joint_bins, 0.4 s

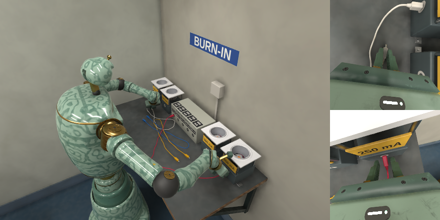R joints 81 76 -93 97 77 -48 -133, 546 -459 63, 55 0 -84, -2 -100 -1, 32. L joints 70 43 -83 101 96 -137 8, 487 318 35, 11 55 -83, 98 -19 1, 12. Torso joints 309. Base. Camera 2 -914 960, 35 73 -59, 88 -47 -5

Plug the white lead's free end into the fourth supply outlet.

133 135 133 163 110 85 207 73 144 102 116 147 142 108 129 0 128 128 128 128
